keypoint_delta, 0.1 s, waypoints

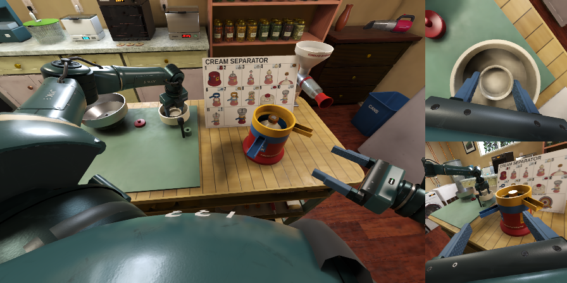R 291 332 230, -64 17 75, 76 0 65, 99. L -181 470 612, -19 96 22, 76 0 65, 62. Base. Head 31 48. Camera 528, 0 74 67, 100 0 0

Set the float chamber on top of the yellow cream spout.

R501500501499501499498500500 L504456499492500492508500504 B500500500 E500500
